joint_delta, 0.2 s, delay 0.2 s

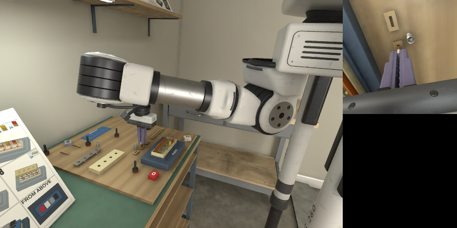R joints -39 101 103 117 85 74 14, 655 -134 51, 0 0 -100, 100 -1 0, 3. Torso joints 679. Base. Camera 275 495 450, 35 -87 -36, -92 -39 5

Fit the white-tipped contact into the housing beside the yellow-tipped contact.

R453557418583428532459497 B500500500
